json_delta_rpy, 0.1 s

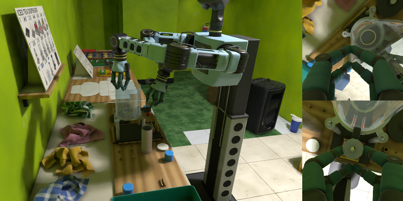R 367 -21 969, 35 9 -93, 25 -97 0, 29, tips 18 -22 130, 19 24 131, -19 6 125, -19 -6 125. L 540 32 1099, 0 1 -100, -66 -75 -1, 0, tips 19 2 130, 19 -7 132, -19 -7 131, -19 5 130. Base. Camera 640 1082 1484, -21 -89 -40, -97 23 2

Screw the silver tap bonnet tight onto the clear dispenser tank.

{"right": {"position": {"x": 1.8, "y": 4.3, "z": -0.1}, "rotation": {"roll": 0.0, "pitch": 0.1, "yaw": -11.9}, "grip": 0.13}, "left": {"position": {"x": 0.1, "y": 0.4, "z": -0.1}}}
